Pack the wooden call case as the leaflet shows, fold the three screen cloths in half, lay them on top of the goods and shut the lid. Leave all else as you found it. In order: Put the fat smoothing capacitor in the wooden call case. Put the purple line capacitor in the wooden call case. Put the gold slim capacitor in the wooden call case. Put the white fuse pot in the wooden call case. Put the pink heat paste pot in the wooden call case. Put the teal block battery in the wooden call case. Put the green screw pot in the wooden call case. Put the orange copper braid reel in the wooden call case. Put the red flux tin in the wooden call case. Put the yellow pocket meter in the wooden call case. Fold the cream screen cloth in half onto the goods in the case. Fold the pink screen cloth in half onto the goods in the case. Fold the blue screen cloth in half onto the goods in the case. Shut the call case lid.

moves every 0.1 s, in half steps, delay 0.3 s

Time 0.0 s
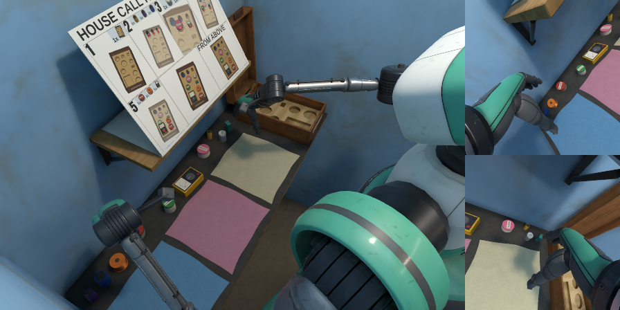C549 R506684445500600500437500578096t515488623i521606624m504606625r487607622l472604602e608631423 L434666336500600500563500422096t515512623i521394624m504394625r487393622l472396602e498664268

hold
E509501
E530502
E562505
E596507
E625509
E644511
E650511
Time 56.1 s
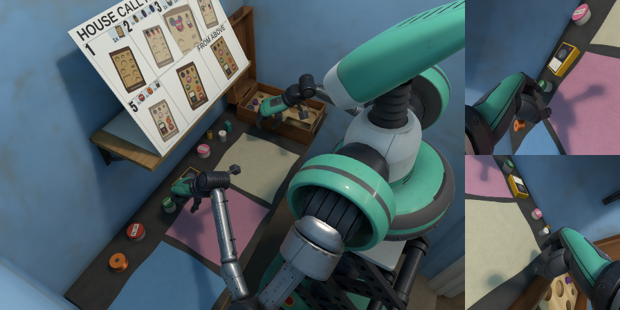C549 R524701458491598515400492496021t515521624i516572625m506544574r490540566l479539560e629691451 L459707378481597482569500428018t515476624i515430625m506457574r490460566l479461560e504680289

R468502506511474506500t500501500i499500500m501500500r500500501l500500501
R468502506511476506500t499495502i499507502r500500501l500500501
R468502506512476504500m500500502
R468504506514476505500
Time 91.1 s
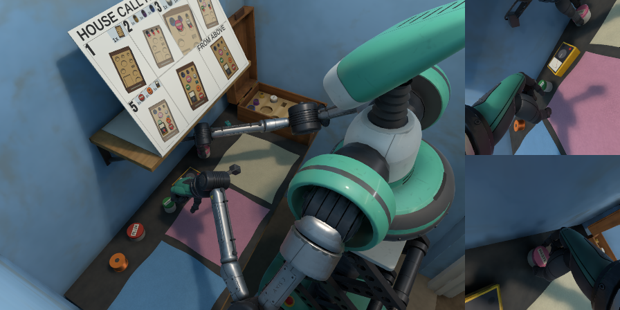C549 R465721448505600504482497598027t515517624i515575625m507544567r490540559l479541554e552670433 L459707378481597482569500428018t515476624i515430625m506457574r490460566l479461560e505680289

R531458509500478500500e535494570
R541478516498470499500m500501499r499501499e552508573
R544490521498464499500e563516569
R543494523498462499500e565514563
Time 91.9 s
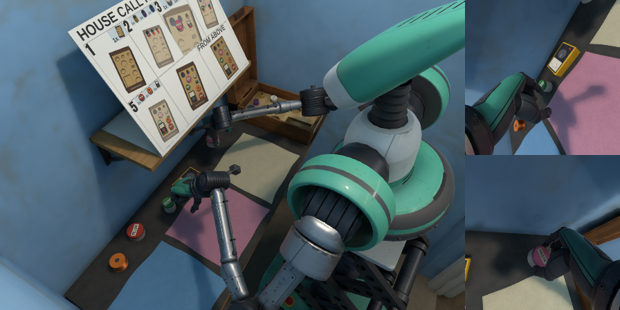C549 R474709451504600506459496591028t515517624i515575625m507545562r490542556l478542551e566670456 L459707378481597482569500428018t515476624i515430625m506457574r490460566l479461560e504680289

R543494523498464499500
R541492522500464500500
R539494518500468500500
R531494516499474502500
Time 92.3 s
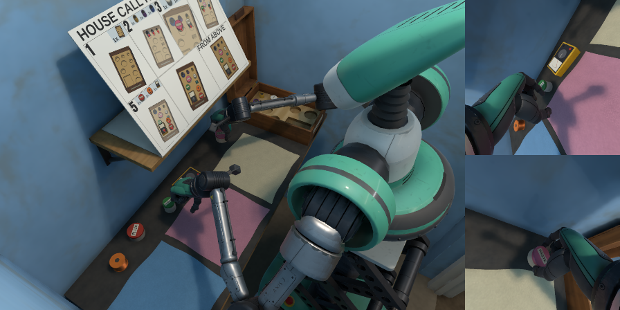C549 R483708456502600507436496577028t515517624i515575625m507545562r490542556l478542551e580672465 L459707378481597482569500428018t515476624i515430625m506457574r490460566l479461560e505680289

R524496511498480499500
R517498508498486499500
hold
R502498501
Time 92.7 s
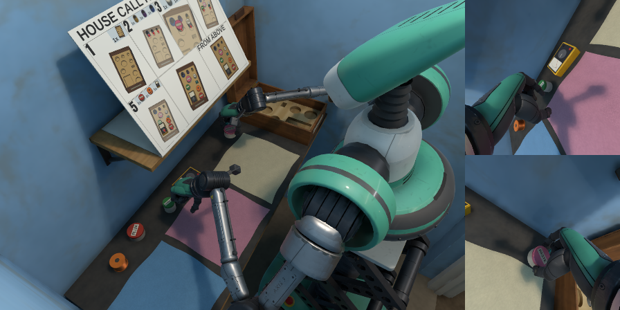C549 R491706460500600507419496559028t515517624i515575625m507545562r490542556l478542551e592670472 L459707378481597482569500428018t515476624i515430625m506457574r490460566l479461560e505680289

hold
hold
hold
Re501526483
Re501552463
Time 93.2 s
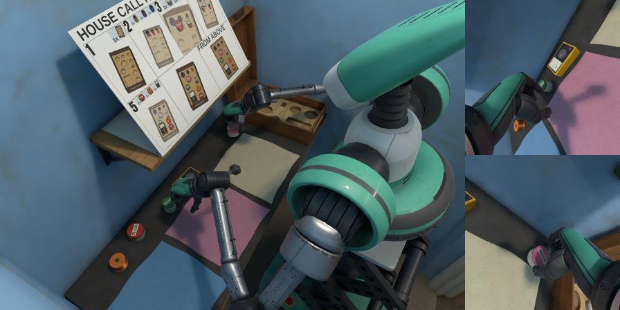C549 R494706462500600506415497552028t515517624i515575625m507545562r490542556l478542551e596669474 L459707378481597482569500428018t515476624i515430625m506457574r490460566l479461560e505680289

Re500566447
Re497566439
Re494564432
Re491558427
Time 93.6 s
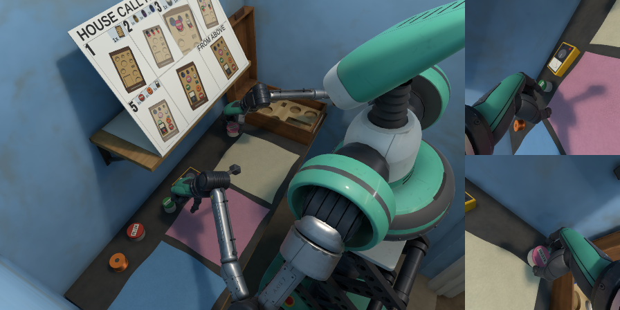C549 R494706462500600506415497552028t515517624i515575625m507545562r490542556l478542551e596674470 L459707378481597482569500428018t515476624i515430625m506457574r490460566l479461560e505680289

Re487554422
Re484548417
Re481540417
R500500500e486524443
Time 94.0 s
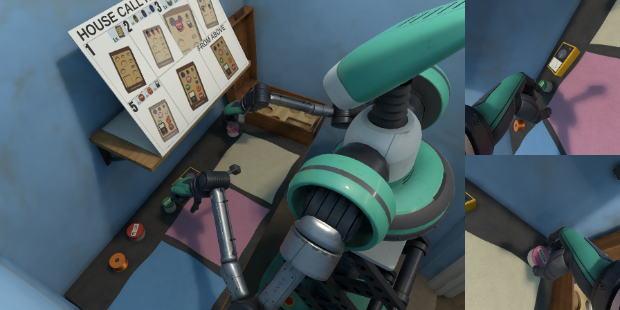C549 R494706462500600506415497552028t515517624i515575625m507545562r490542556l478542551e595687457 L459707378481597482569500428018t515476624i515430625m506457574r490460566l479461560e504680289

Re496510476
hold
hold
hold
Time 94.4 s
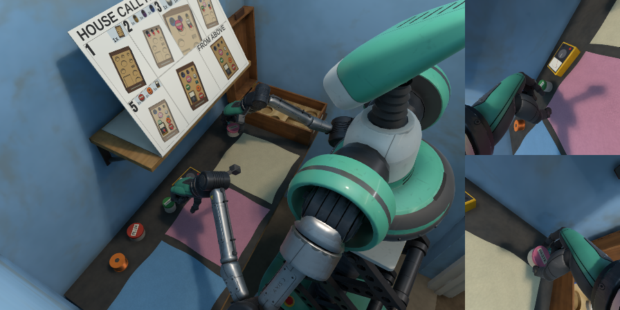C549 R494706462500600506415497552028t515517624i515575625m507545562r490542556l478542551e591695441 L459707378481597482569500428018t515476624i515430625m506457574r490460566l479461560e504680289

R512492507502494501500e515496519
R525486517502490501500e528494529
R541482529500484500500
R551478535498480499500
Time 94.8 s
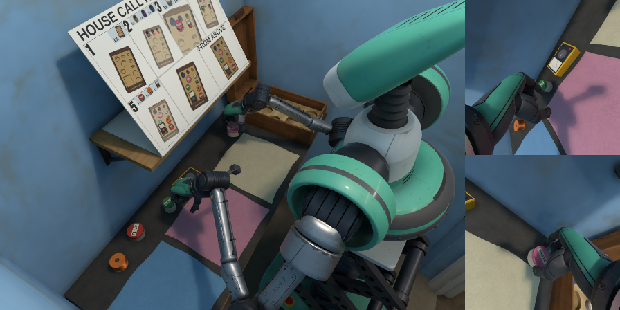C549 R494706462500600506415497552028t515517624i515575625m507545562r490542556l478542551e591696441 L459707378481597482569500428018t515476624i515430625m506457574r490460566l479461560e504680289

R561474542500476500500
R567470547500474500500
R568472555500470500500
R568478563500470500500
